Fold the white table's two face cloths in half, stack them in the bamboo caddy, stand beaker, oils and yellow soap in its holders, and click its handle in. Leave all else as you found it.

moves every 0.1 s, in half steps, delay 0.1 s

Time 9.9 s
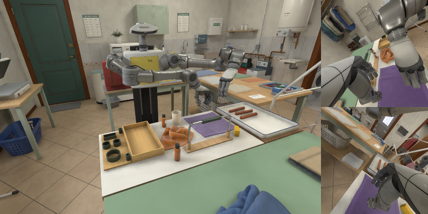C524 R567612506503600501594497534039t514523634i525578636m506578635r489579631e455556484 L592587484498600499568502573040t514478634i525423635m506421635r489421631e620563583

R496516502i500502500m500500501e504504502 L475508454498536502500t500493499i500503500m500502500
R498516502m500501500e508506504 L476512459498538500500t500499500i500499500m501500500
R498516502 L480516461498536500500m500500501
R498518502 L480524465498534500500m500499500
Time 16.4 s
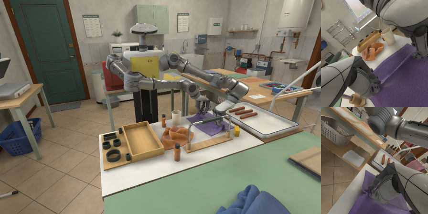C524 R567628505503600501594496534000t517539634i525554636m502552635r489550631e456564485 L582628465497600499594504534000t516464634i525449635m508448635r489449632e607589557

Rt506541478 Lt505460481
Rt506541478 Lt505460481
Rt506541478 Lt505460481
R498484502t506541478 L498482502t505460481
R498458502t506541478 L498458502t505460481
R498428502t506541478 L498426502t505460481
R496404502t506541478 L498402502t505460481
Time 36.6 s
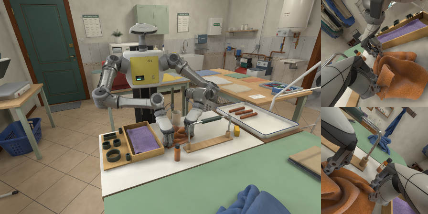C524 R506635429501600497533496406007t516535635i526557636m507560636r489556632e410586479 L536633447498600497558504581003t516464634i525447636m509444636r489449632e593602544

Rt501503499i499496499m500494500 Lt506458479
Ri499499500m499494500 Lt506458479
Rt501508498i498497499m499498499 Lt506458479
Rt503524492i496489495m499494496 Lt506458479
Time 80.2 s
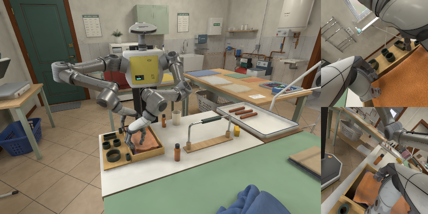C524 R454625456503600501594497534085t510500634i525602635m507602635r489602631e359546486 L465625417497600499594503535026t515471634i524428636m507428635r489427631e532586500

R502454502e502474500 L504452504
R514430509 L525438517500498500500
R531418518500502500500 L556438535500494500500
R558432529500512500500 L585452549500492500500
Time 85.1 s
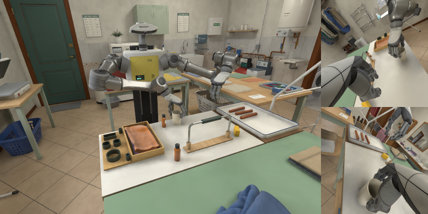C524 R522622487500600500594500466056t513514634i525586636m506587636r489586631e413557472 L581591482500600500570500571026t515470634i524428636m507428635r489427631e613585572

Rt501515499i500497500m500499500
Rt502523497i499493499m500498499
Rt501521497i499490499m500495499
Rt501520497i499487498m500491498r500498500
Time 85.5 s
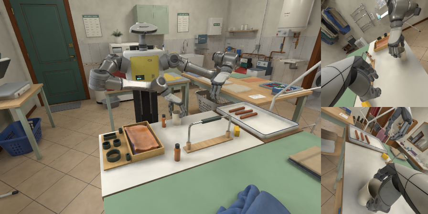C524 R522622487500600500594500466053t513517634i525586636m506587636r489582631e413557472 L581591482500600500570500571026t515470634i524428636m507428635r489427631e613585572

R498492502t501519497i499486498r500497500
R498470502t501519497
R498442502t501520496
R498414502t501520496e498428496
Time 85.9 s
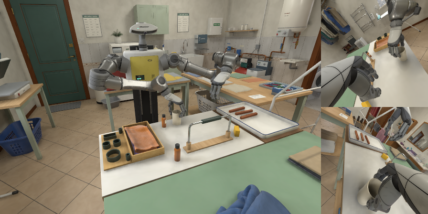C524 R522620487500600501594500466052t513517634i525585636m506586636r489579631e413555472 L581591482500600500570500571026t515470634i524428636m507428635r489427631e613585572

R496394498t501520496e494410500
R481390485500502500500t501520496e480406505
R464400468500506500500t501520497
R441428447500514500500t501520497
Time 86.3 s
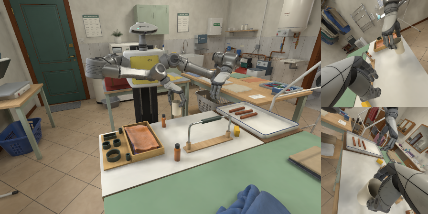C524 R521601486500600500594500466052t513517634i525585636m507586636r489579631e410539472 L581592482500600500570500571026t515470634i524428636m507428635r489427631e613585572

R424458430500520500500t501520497
R416482421500522500500t501520496
R416494421500520500500t501520496
R416500421500520502500t501520496e425492516
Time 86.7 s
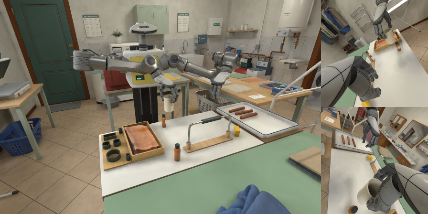C524 R507590473500600500589500454052t513517634i525585636m507586636r489579631e395531474 L581591482500600500570500571026t515470634i524428636m507428635r489427631e613585572

R414498421500520502500t501520497
R414498421500520500500t501520497
R414498421498520500500t501520497
R414498421498520500500t501520496
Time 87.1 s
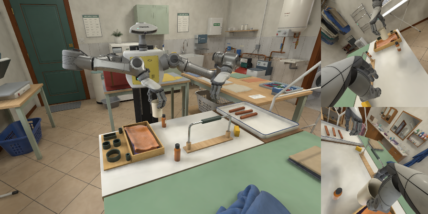C524 R489591456500600501582500442052t513517634i525585636m507586636r489579631e379530478 L581591482500600500570500571026t515470634i524428636m507428635r489427631e613585572

R416498421500520502500t501520496e453496519
R416498421500520502500t501520496e457494520
R416496421498520500500t501520497e465494518
R414498421498520500500t501520497
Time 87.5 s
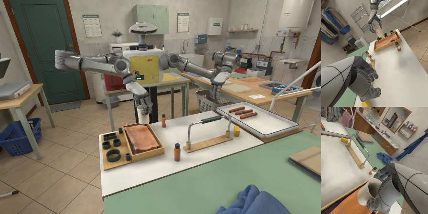C524 R472591439500600501573501431052t513517634i525585636m507586636r489579631e368530483 L581591482500600500570500571026t515470634i524428636m507428635r489427631e613585572

R414498421500520500500t501520497
R414498421500520500500t501520496
R416500421498522502500t501520496
R418512423498522502500t501520496
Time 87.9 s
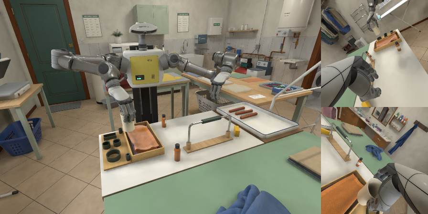C524 R454591422501600501562501422052t513517634i525585636m507586636r489579631e361530487 L581591482500600500570500571026t515470634i524428636m507428635r489427631e613585572

R424530430498520500500t501520497
R445560451500514500500t501520497e500532494
R469582474t501520497e507538490
R488578493t501520496
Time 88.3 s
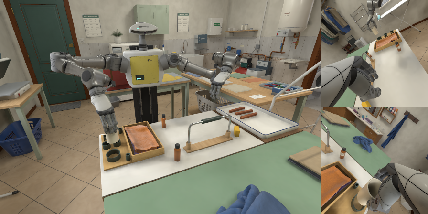C524 R439597408500600501551501414052t513517634i525585636m507586636r489579631e359534487 L581591482500600500570500571026t515470634i524428636m507428635r489427631e613585572

R496558500t501520496
R500530504498500500500t501520496
Rt501520497
Rt501520497
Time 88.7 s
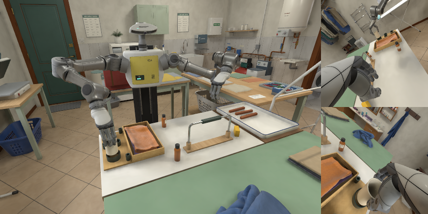C524 R438610406500600501550501414052t513517634i525585636m507586636r489579631e359541486 L581591482500600500570500571026t515470634i524428636m507428635r489427631e613585572

Rt501520497
Rt501520497
R500498502t501520496
Rt501520496
R500498502t501520496
Rt500520497
Rt500520497
Rt500520497
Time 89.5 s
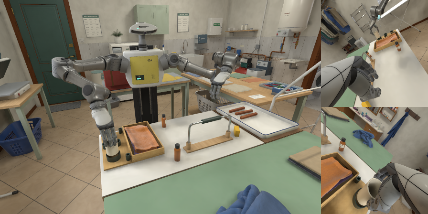C524 R438611406500600501550500414052t513517634i525585636m507586636r489579631e359541486 L581591482500600500570500571026t515470634i524428636m507428635r489427631e613585572

Rt500520497
R500500502498500500500t500520496
R500504506496500500500t500520496
R500510506496500500500t500520496
R498514504t500520497
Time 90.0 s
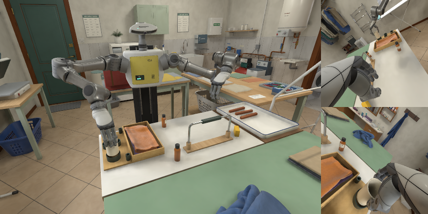C524 R439611407500600499550499414052t513517634i525585636m507586636r489579631e359542486 L581591482500600500570500571026t515470634i524428636m507428635r489427631e613585572

R498518502t500520497
R498520502t500520497
R498524502t500520496
R498528502t500520496
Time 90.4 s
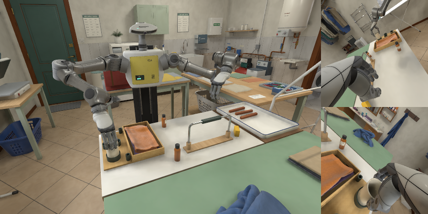C524 R438616407500600498550499414052t513517634i525585636m507586636r489579631e359544486 L581591482500600500570500571026t515470634i524428636m507428635r489427631e613585572

R498522504t500520496
R500510502t500520497
R500500502t500520497
Rt500520497
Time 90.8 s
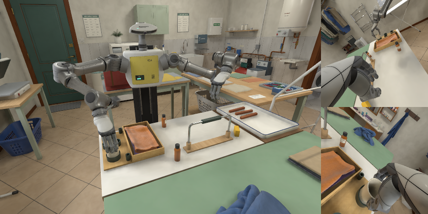C524 R438620407500600498550499414052t513517634i525585636m507586636r489579631e359547486 L581591482500600500570500571026t515470634i524428636m507428635r489427631e613585572

Rt500520497
Rt500510499i499494499m500496499 L486502501500504500500t499504500i500497500m500496500r500497500
Rt500500499i500500501m500499500 L460508500500510500500t499507500i500493500m500493500r500493500
Rt500499500i500501500m500501500r500501500 L432514500500518500500t498510500i500490500m500490500r500490500
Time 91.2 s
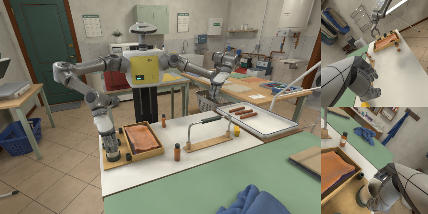C524 R438620407500600498550499414053t513516634i525585635m506586635r489579631e359547486 L579592482500600500572500570029t515472634i524427636m507426635r489426631e613585572

Ri500501500m500501500 L408520499500524500500t498510500i500489500m500489500r500489500
R498486502m500501500r500502500 L394524498500530500500t499508500i500492500m500492500r500492500
R498462502t500499500i500501500m500501500r500502500 L388524498500532500500m500495500
R492434506t499495500i500505500m500505500r500506500 L388524498500532500500e462532436
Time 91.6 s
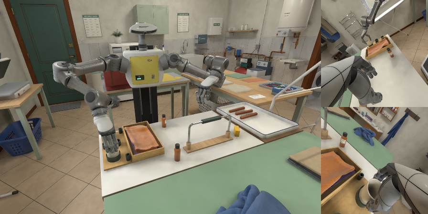C524 R438618407500600499550499414056t513515634i525587636m506587636r489580631e359547486 L560597481501600500583499555053t513483634i525415636m507414635r489414631e610588565

R477412511t499491500i500509500m500508500r500512500 L388524498500530502500
R451418517500496500500r500513500e466442528 L388526498500530502500
R422444528500486500500t499496500i500503500m500503500 L388526498498532502500
R402470533502480500500t500499500 L386526498498532502500
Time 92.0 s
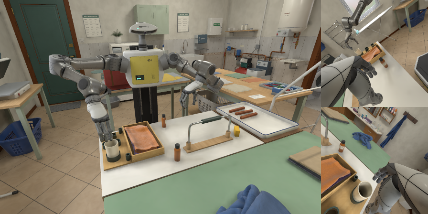C524 R432603409500600498552498415072t511506634i525596636m507595636r489593631e354537490 L537602481501600501594499535055t513485634i525414636m507413635r489413631e602594552

R392484534502480500500t500501500 L388524498500530500500
R392492536502480500500 L390524498500530500500
R394494536502480500500 L396524498500530502500e433524438
R394494536502482500500 L410522499500526502500
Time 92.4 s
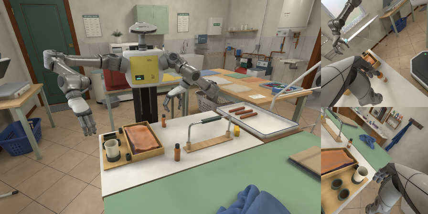C524 R410600416500600498564499423072t511507634i525595636m507595636r489595631e341532503 L513608480501600500599499513055t513485634i525414636m507413635r489413631e590598539

R394494536502482500500 L432516500500520502500
R394494538502482502500 L458508500498512502500
R394494538502482502500e469490548 L482502501
R396494536502482500500e476490543 L498500502
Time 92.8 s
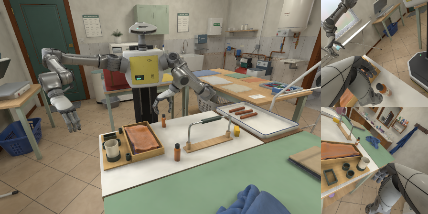C524 R388599423500600499574499432072t511507634i525595636m507595636r489595631e331529515 L500611479501600500600499501055t513485634i525414636m507413635r489413631e580601530

R402494535502482500500
R414494529502484502500 L504500502500500500500
R433496522502488502500 L502498502
R459498514
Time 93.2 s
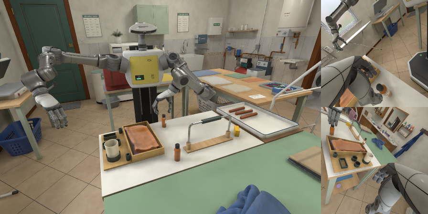C524 R368598430500600499581499442072t511507634i525595636m507595636r489595631e326527525 L500611479500600500600500501055t513485634i525414636m507413635r489413631e580602530

R482498507502498500500
hold
hold
L502498502
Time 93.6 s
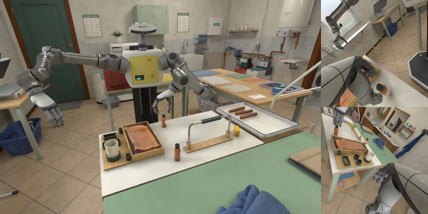C524 R365598431500600500582500443072t511507634i525595636m507595636r489595631e325528526 L500611479500600500600500501055t513485634i525414636m507413635r489413631e580602530

hold
L502498502
L504498500
L506498500
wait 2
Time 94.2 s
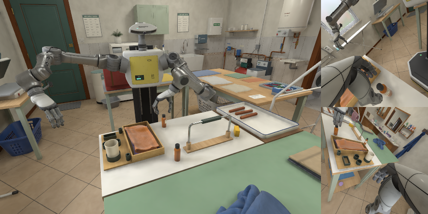C524 R365598431500600500582500443072t511507634i525595636m507595636r489595631e325528526 L501611479500600500600500501055t513485634i525414636m507413635r489413631e580601530

hold
L502518504t501495500i500504500m500504500r500503500
L504536502t501494500i500505500m500505500r500505500
L506548502t501494500i500505500m500505500r500505500
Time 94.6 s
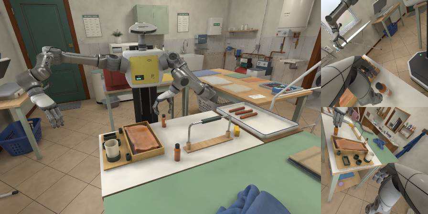C524 R365598431500600500582500443072t511507634i525595636m507595636r489595631e325528526 L501614479500600500600500501051t513482634i525416636m507415635r489415631e580602531

L504548502t501496500i500506500m500505500r500505500
L502544504t501496500i500506500m500505500r500505500
L500536502i500506500m500505500r500505500
L502522502t501496500i500506500m500505500r500505500
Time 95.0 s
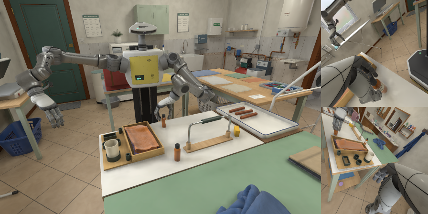C524 R365598431500600500582500443072t511507634i525595636m507595636r489595631e325528526 L502623479500600500600500501038t514477634i525423636m507422635r489421631e580607535

Lt501496500i500506500m500505500r500505500
Li500506500m500505500r500505500
Lt501496500i500506500m500505500r500505500
Lt501496500i500506500m500505500r500505500
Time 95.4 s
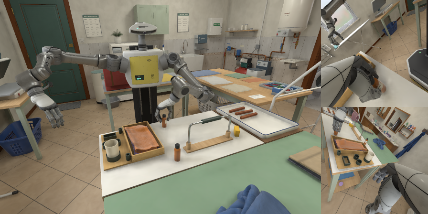C524 R365598431500600500582500443072t511507634i525595636m507595636r489595631e325528526 L502625479500600500600500501027t515473634i525430636m507428635r489427631e580608536

Lt500499500i500502500m500505500r500505500
Lt500496499i500504499m500501499r500506500
Lt501488497i499507497m500502498r500506500
Lt502480494i499511496m500504497
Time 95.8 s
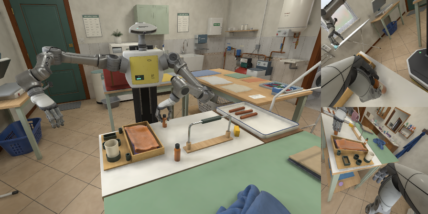C524 R365598431500600500582500443072t511507634i525595636m507595636r489595631e325528526 L502625479500600500600500501024t515472634i525433636m507430636r489434631e580608536

L500496502t502479494m500506498
Lt501483496
L502492502t501488497i498508498m500505499
L502472502t501488497
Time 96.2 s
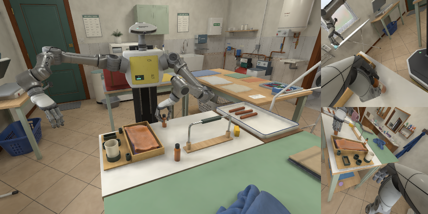C524 R365598431500600500582500443072t511507634i525595636m507595636r489595631e325528526 L501625479500600500600500501022t515470634i525434635m507430635r489437631e580608536

L500448502t501487497
L488424493t501487497i499509497e488468459
L473414482500498502500t501485496i499510497m499506498
L444432465500488502500t501483495i499511496
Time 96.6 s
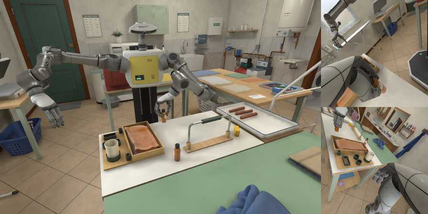C524 R365598431500600500582500443072t511507634i525595636m507595636r489595631e325528526 L500613478500600500600500501022t515470634i525433636m507430636r489437631e580604532

L423462450500476500500t501481494i498512496m500507497
L411484441500472500500t501481494
L409492439500474500500t502480494i498513496m500508497r500502500
L407498441498474500500t501480494
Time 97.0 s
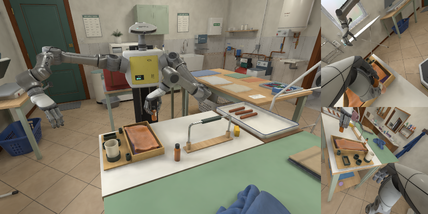C524 R364598431500600500582500443072t511507634i525595636m507595636r489595631e325527526 L484606467500600501599500516021t515470634i525434636m507430635r489437631e569598519

L407498441498474500500t501481495r500501500e412496457
L407498439498476502500t501480495
L407500439498476502500t501480495
L407500439496476500500t501480494i498512496
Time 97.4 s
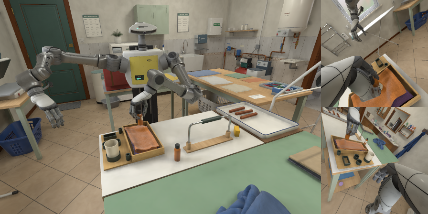C524 R365598431500600500582500443072t511507634i525595636m507595636r489595631e325527526 L464606454500600502594499533021t515470634i525434636m506430635r489439631e551596509

L407500441496474500500t501480494e430454462
L407498441496474502500t501480494e442432459
L409498439496474502500t501480494e428440466
L409500439496474502500t501480494e405458477
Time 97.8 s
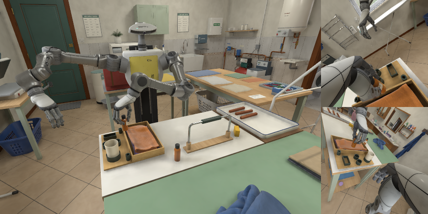C524 R364598431500600500582500443072t511507634i525595636m507595636r489595631e325527526 L445606441500600501587499549021t515470634i525434636m506430635r489439631e536586501

L411502441496474502500t501480494
L423508450498478500500t501480494
L440516461498484500500t501480494
L465528476t501480494e456486504
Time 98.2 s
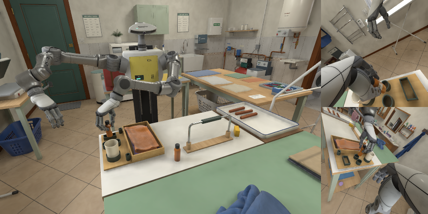C524 R364598431500600500582500443072t511507634i525595636m507595636r489595631e325527526 L427607429501600502578498563021t515470634i525434636m506430635r489439631e516578497

L486536491496496502500t501480494e488494499
L502526498t501480494e502500500
L504510502t501480494e500500500
Lt501480494e496500502
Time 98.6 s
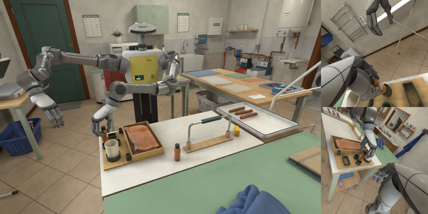C524 R365598431500600500582500443072t511507634i525595636m507595636r489595631e325527526 L424613427500600501576500565021t515470634i525434636m506430635r489439631e511576497

Lt501480494
L500500502t501480494
L500506502t501480494
L498512504t501480494
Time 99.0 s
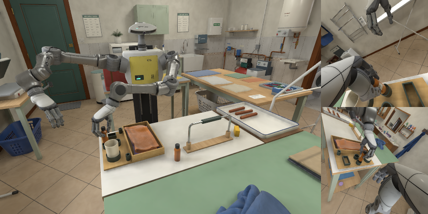C524 R364598431500600500582500443072t511507634i525595636m507595636r489595631e325527526 L423614427500600500576500565021t515470634i525434636m506430635r489439631e512576498

L500514506502500500500t501480494
L500514504t501480494
L502518504t501480494
L502522504t501480494e498500500
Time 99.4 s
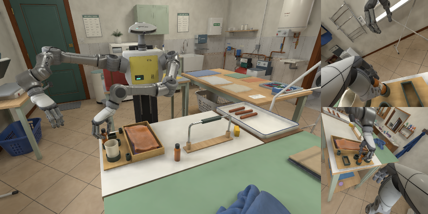C524 R365598431500600500582500443072t511507634i525595636m507595636r489595631e325527526 L423617427500600501576499565021t515470634i525434636m506430635r489439631e511578498

L502526504t501480494e502492498
L502524502t501480494e498496500
L502514502t501480494e494502502
L502506502t501480494e494500502
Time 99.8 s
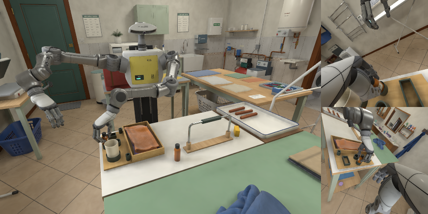C524 R365598431500600500582500443072t511507634i525595636m507595636r489595631e325527526 L423623427500600501576499565021t515470634i525434636m506430635r489439631e512578498

Lt501480494e494498502
Lt501480494
Rt500502500m500498500r500498500 Lt501485496i498509497m500506498
Rt501505500i500496500m500495500r500495500 Lt500495499i499503499m500502499
Lt500501500i500499500m500499500
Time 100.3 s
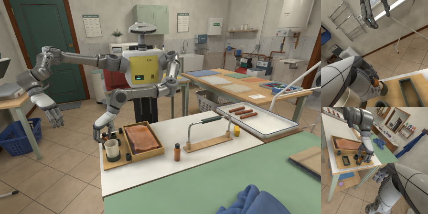C524 R365598431500600500582500443071t511507634i525595636m507595636r489595631e325527526 L423623427500600501576499565021t515470634i525434636m506430635r489439631e512578498

Rt501505500m500495500r500495500 Lr500499500
Rt501504500i500496500m500496500r500496500 Li500499500m500499500r500498500
Ri500496499 Lt500501500i500499500m500499500r500498500
Rt499500500i499500500m500499500 Lt500503500i500497500m500497500r500496500
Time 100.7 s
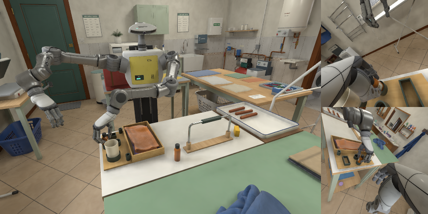C524 R365598431500600500582500443059t513514634i525590636m506588636r489588631e325527526 L423623427500600501576499565025t515472634i525432636m506428635r489437631e511578498

Rt500505500i499498500m500498499 Lt499506500i500491500m500494500r500491500
Rt500501500m500499499 Lt499508500i500488500m500491500r500490500
Rt500503500i500497500m500499500 Lt499504500i500491500m500494500r500489500
Rt500498500m500501500 Lm500498500r500490500
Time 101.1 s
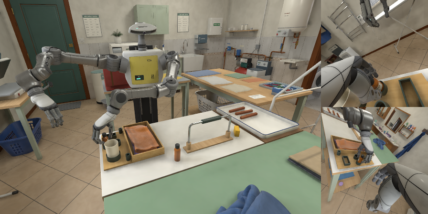C524 R365598431500600500582500443054t513516634i524587636m506586635r489587631e325527526 L423623427500600501576499565040t514478634i525422636m506421635r489428631e512578498

hold
hold
hold
R506498502 L502492504
R528498498 L502470504
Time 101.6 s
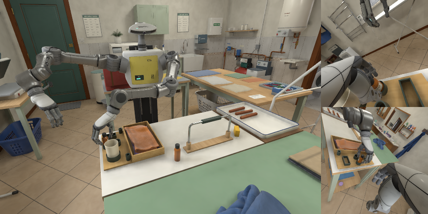C524 R365598431500600500582500443055t513515634i525586636m506587635r489587631e325527526 L423623427500600501576499565042t514479634i525420636m506420635r489420631e512578498

R556500493500502500500 L504444504
R587502487500504500500 L518418507
R603502484498506500500 L533410514
R615502482498506500500e531504448 L565426526
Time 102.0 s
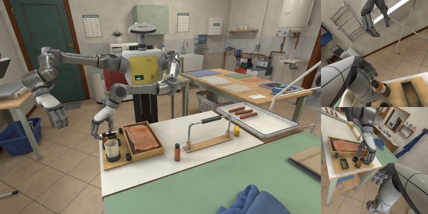C524 R374599429500600500581500442055t513515634i525586636m506587635r489587631e327528523 L424613428500600501576499565042t514479634i525420636m506421635r489419631e514574496

R617502483498506500500 L592456537500498500500
R617502483500506500500 L610482542
R617502483500506500500 L612494542502498500500e609520518
R615504482498506500500 L610500542502498500500e607518524
